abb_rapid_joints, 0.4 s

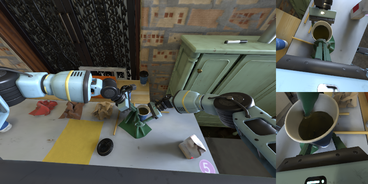R joints 97 16 -127 59 -2 52 60, 494 -10 53, -28 80 -53, 94 34 1, 62. L joints 113 34 -110 107 90 -42 -7, 473 46 174, 11 -49 -87, -98 -22 0, 2. Torso joints 459. Base. Head 3 45. Camera 162 4 628, 71 4 -71, 5 -100 0
T_ROB_R: MoveAbsJ [97.4,15.6,-127.0,59.2,-1.7,52.5,59.9], vmax, fine, tool0;
T_ROB_R: g_MoveTo 62.5;
T_ROB_L: MoveAbsJ [112.6,34.4,-109.6,107.0,90.4,-42.3,-6.8], vmax, fine, tool0;
T_ROB_L: g_MoveTo 2.4;
Set_torso [459.4];
Set_base [0.0,0.0,0.0];
Set_head [3.1,45.0];

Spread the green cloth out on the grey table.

T_ROB_R: MoveAbsJ [97.4,15.7,-126.9,59.2,-1.7,52.6,59.9], vmax, fine, tool0;
T_ROB_R: g_MoveTo 60.5;
T_ROB_L: MoveAbsJ [113.0,34.4,-108.8,106.3,92.0,-43.3,-8.0], vmax, fine, tool0;
T_ROB_L: g_MoveTo 4.1;
Set_base [-0.1,0.0,0.0];
